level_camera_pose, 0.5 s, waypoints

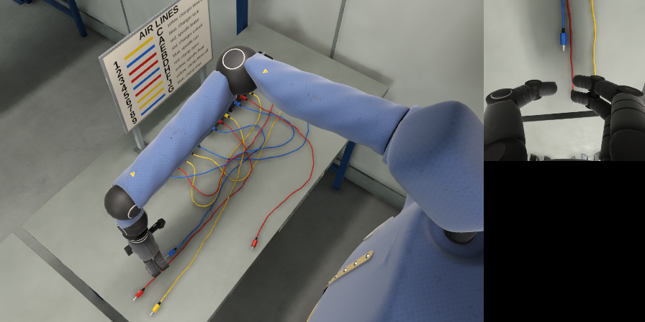R -287 1285 494, -2 100 -1, 68 0 -73, 23, tips 0 -23 158, 15 22 160, -15 22 160. Base. Camera 2230, 0 83 56, 100 0 0
R428821374498600499568500427023t500500500i500500500m500500500 B500500500

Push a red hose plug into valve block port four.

R424829360500600499577500437023
